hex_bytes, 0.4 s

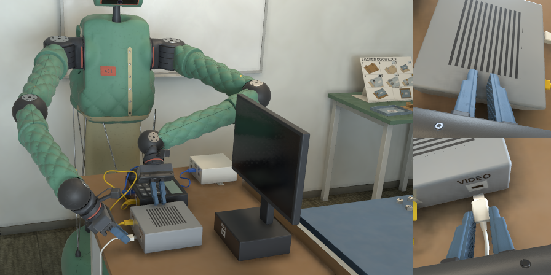R -200 788 1402, 63 74 24, 35 0 -94, 19. L -111 748 1574, 22 71 -67, -94 -3 -34, 14. Base. Camera 828, 2 32 95, 100 -5 0

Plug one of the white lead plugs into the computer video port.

800800800800800800FFF800800800800800800DF9800800800
